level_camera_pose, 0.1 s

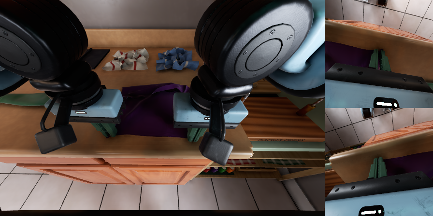R 76 246 125, 0 100 0, -100 0 2, 2. L -134 246 138, 0 100 1, -100 0 4, 7. Base. Head 0 49. Camera 1159, 0 75 66, 100 0 0
R519561281500600500400500502002 L466561284500600501400500504007 B500500500 E500500

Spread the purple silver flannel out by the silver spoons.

R519562281500600500400500502004 L467562284500600501400500504006 E501500
